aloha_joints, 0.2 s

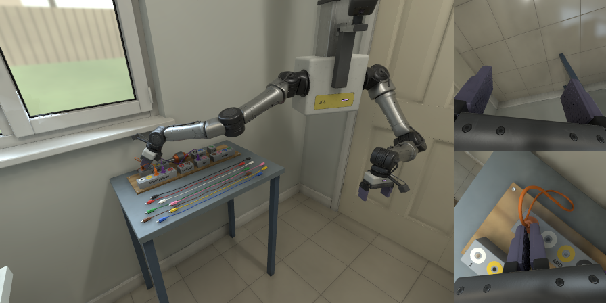R joints 63 52 109 51 -77 -48 0, 132 -957 874, -18 -54 -82, -96 27 3, 5. L joints 40 13 -62 95 41 -102 64, 449 8 766, 0 0 -100, 0 -100 0, 94. Torso joints 313. Base. Camera 1133 -693 1371, -90 12 -43, 15 99 -5
[0.692, 0.222, -1.089, 1.652, 0.719, -1.778, 1.117, 1.00, 1.102, 0.901, 1.894, 0.885, -1.345, -0.831, -0.009, 0.05, 0.313, 0.000, 0.000, 0.000]

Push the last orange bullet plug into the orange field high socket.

[0.692, 0.224, -1.089, 1.652, 0.719, -1.777, 1.116, 1.00, 1.127, 0.913, 1.905, 0.893, -1.327, -0.862, -0.038, 0.18, 0.314, 0.000, 0.000, 0.000]
